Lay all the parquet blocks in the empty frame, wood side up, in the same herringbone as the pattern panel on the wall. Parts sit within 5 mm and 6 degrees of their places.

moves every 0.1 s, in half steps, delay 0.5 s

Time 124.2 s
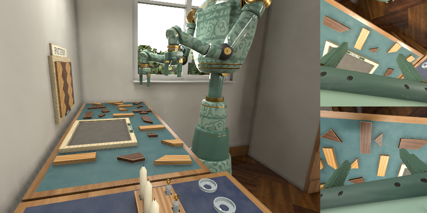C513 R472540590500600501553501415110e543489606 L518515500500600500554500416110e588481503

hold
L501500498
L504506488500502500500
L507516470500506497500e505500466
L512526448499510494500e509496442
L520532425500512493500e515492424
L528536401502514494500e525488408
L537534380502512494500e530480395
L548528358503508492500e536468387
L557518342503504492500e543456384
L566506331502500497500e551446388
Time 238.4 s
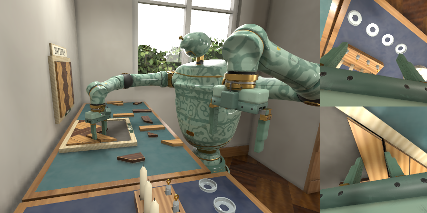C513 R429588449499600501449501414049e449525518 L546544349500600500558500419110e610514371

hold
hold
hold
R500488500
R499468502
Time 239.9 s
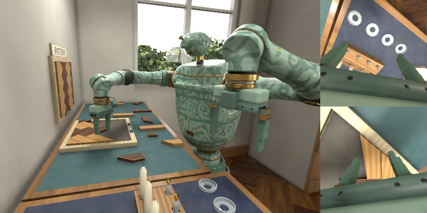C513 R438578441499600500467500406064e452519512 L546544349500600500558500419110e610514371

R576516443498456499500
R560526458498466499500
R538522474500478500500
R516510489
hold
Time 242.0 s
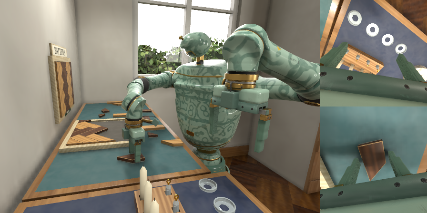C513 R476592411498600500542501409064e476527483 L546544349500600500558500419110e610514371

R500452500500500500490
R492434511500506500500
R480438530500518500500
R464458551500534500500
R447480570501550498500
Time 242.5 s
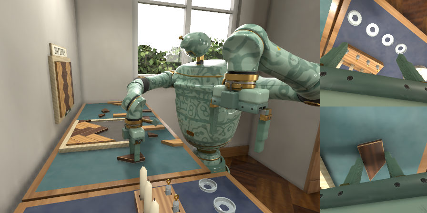C513 R476592411499600501541501409048e476527483 L546544349500600500558500419110e610514371

R436494584501560498500e427504583
R428498594500566500500e428510594
R425500599500570500500
R424498600501572498500
R424500600501572498500
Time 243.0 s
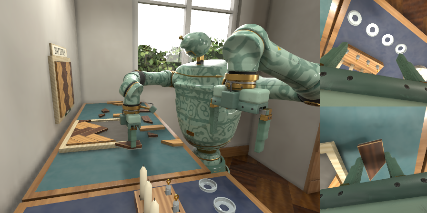C513 R473580415498600500533501405048e468519489 L546544349500600500558500419110e610514371

R424500600501572498500
R424500600503570500500
R425500599502570501500
R426500597500570500500
R425500599500570500500e493514585
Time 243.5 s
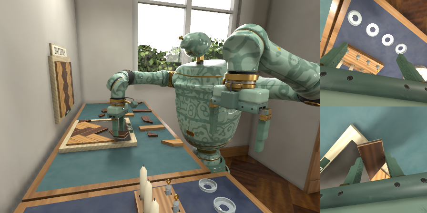C513 R453578441499600500469500405048e451520514 L546544349500600500558500419110e610514371

R423500597502570501500
R425500599502570501500
R425498599500570500500
R425498599500570500500
R428500594502568501500
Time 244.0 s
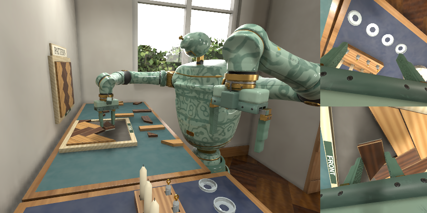C513 R433579468500600500417500444048e444522540 L546544349500600500558500419110e610514371

R433500587502564501500
R443506575500554500500
R455518559500540500500
R472522537502526501500
R488512516
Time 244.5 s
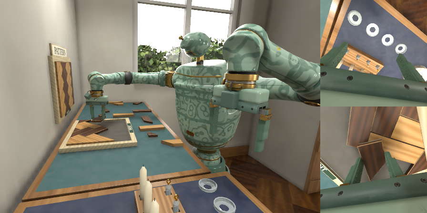C513 R412579494499600500400499507048e445524559 L546544349500600500558500419110e610514371

hold
hold
hold
R504506501
R507512500
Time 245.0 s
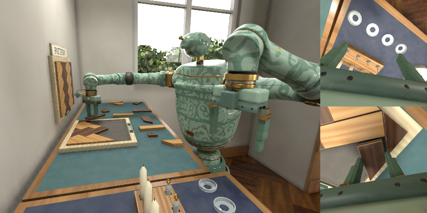C513 R399582512500600500413500549048e447526566 L546544349500600500558500419110e610514371

R506522502499502502500
R502528501
R496520502498500499500
R494508501
R493500500
R492498501
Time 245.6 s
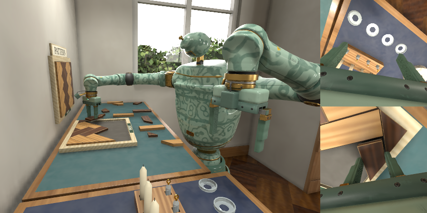C513 R399584513499600501414499550048e447527567 L546544349500600500558500419110e610514371

R494498501
hold
hold
R500498500500500500515
hold
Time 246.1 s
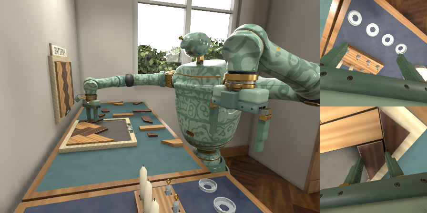C513 R398588513499600500414499551048e447529566 L546544349500600500558500419110e610514371

hold
hold
R502488501
R502468501
R509456512500504500500
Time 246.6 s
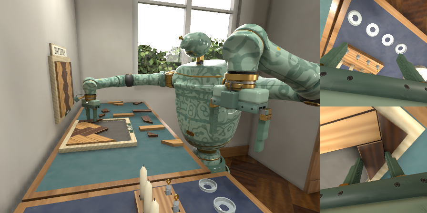C513 R397588513499600500414499551050e447529566 L546544349500600500558500419110e610514371

R523456530500514500500
R540468553500524500500
R554484574500532500500
R566496591501540498500
R574500601501544498500
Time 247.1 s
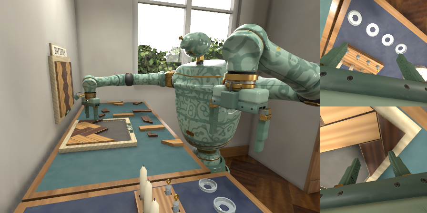C513 R397584513499600500414499551063e447527566 L546544349500600500558500419110e610514371

R578500605500546497500
R582500607500548497500
R577502604501546498500
R572506597501542498500
R561516582500536497500
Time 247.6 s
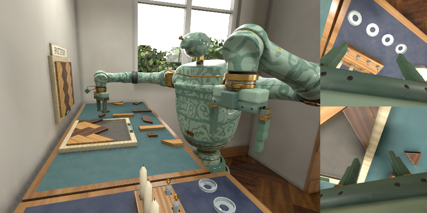C513 R410579531499600500432499573063e454525585 L546544349500600500558500419110e610514371

R549524565500530497500
R531524541501518498500
R514512518500508500500
hold
hold
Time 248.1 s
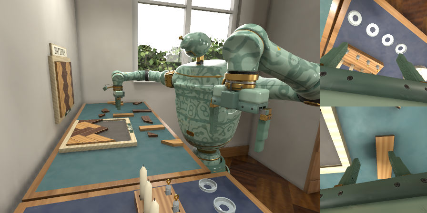C513 R430580557499600500466500594063e477522610 L546544349500600500558500419110e610514371

hold
R502522501
R503544502501502498500e497510500
R503546502
R502534501
R502518501
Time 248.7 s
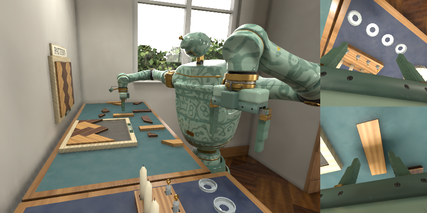C513 R435583565500600500478500597063e487520616 L546544349500600500558500419110e610514371

hold
hold
R500498500500500500460
R500498500500500500460
R500500500500500500460
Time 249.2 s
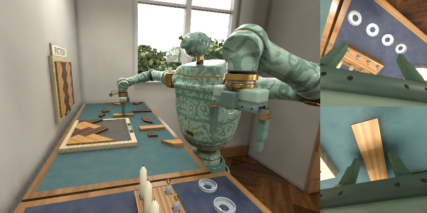C513 R436591565500600500478500598063e486521615 L546544349500600500558500419110e610514371

R500500500499500502490
R502494501500500500490
R502468501500500500490
R500442497500502500500
R496432479500508500500
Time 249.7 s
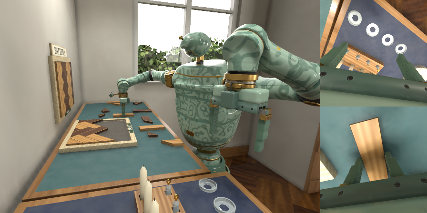C513 R436593565500600500478500598049e485521615 L546544349500600500558500419110e610514371

R492442458500514500500
R484466432500520500500
R478488413500526500500
R474498399500532500500
R473500394500536500500
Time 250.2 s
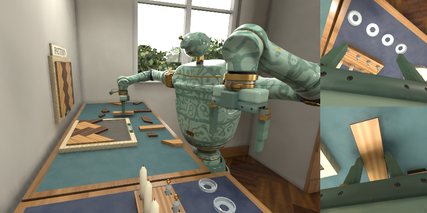C513 R436587565500600500479500598049e486521616 L546544349500600500558500419110e610514371

R473500391499536502500
R474498389499534502500
R473498391500534500500e435508410
R473498391500534500500
R475500398499534502500
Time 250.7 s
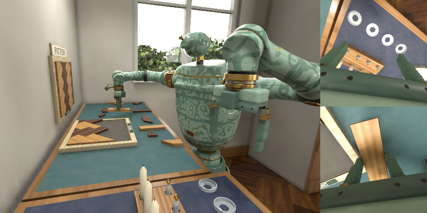C513 R431579546500600501500499600049e471523606 L546544349500600500558500419110e610514371

R478502407499530502500
R481514425499524502500
R486524446500518500500
R492518474498510499500
R498504493
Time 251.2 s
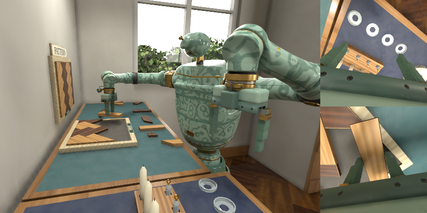C513 R423579516500600501532499595049e453526582 L546544349500600500558500419110e610514371

R502498501499500502500
R502498501
R499500502
R499506502
R499514502500498500500
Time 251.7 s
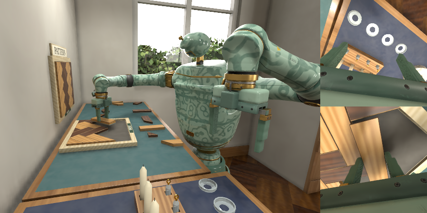C513 R419582499500600502550499586049e446529565 L546544349500600500558500419110e610514371

R499522502
R499526502
R498518499
R497508498
R496500499
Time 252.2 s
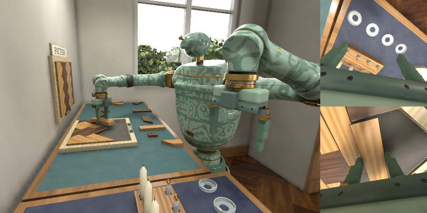C513 R418583498500600501551499586049e446530565 L546544349500600500558500419110e610514371

R496500499
hold
R498498499
hold
hold
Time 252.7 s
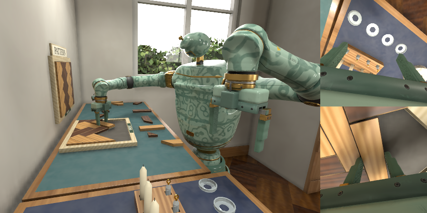C513 R417588498500600501550499587049e447532564 L546544349500600500558500419110e610514371

R500498500499498502515
hold
R500498500500500500500
hold
R502488501
R502468501
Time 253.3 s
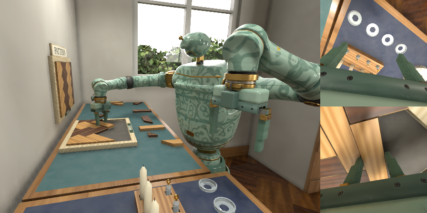C513 R417589498500600501550499586049e447532564 L546544349500600500558500419110e610514371

R497454513
R493456532500504500500
R486468557500508500500
R481484581500510500500
R475496599500514500500
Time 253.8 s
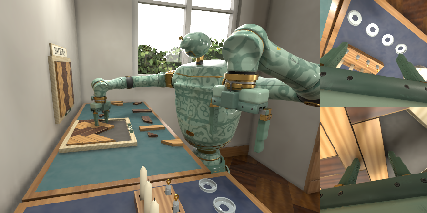C513 R417588498500600501550499586064e446532564 L546544349500600500558500419110e610514371

R472500609500516500500
R471500614500516500500
R471498614500514500500
R473498615500514500500
R473500615500516500500
